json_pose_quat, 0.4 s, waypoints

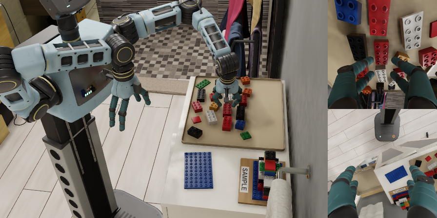R 338 -84 285, 0 0 -100, 0 100 0, 112, tips 19 -66 131, 19 66 131, -19 66 131, -19 -66 131. L 444 356 51, -11 23 -97, -91 -41 0, 36, tips 19 26 131, 19 -26 131, -19 -26 131, -19 26 131. Base. Camera 984 -759 1062, -47 61 -64, 83 55 -8
{"right": {"position": [0.338, -0.084, 0.285], "rotation": [0.001, 0.000, -1.000, 0.001], "gripper": 0.112, "thumb": [0.019, -0.066, 0.131], "index": [0.019, 0.066, 0.131], "middle": [-0.019, 0.066, 0.131], "ring": [-0.019, -0.066, 0.131]}, "left": {"position": [0.444, 0.356, 0.051], "rotation": [0.069, -0.831, 0.541, 0.110], "gripper": 0.036, "thumb": [0.019, 0.026, 0.131], "index": [0.019, -0.026, 0.131], "middle": [-0.019, -0.026, 0.131], "ring": [-0.019, 0.026, 0.131]}, "base": [0.000, 0.000, 0.000]}

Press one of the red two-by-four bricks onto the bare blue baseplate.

{"right": {"rotation": [0.001, 0.000, -1.000, 0.000]}, "left": {"position": [0.444, 0.357, 0.041]}}
